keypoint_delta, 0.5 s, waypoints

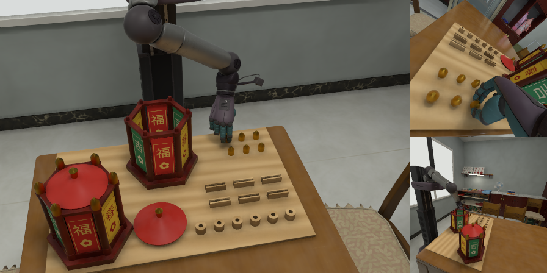R 72 933 1078, 0 100 0, -16 0 -99, 16, tips 15 29 125, 24 60 125, 6 61 126, -10 40 66, -21 40 59. Base. Camera 1756, 0 65 76, 100 0 0

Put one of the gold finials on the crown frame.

R500392499497499485503499516t500507499i499495500m500499499r500500495l500500497
